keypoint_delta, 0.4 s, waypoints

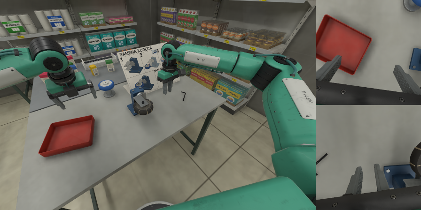R 52 388 524, -3 100 -5, -75 -5 -66, 25. L -327 326 373, -15 97 21, 83 1 56, 110. Base. Camera 1377, 0 69 73, 100 0 0

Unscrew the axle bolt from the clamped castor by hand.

R446463460512499466491502540 L500500500 B500500500
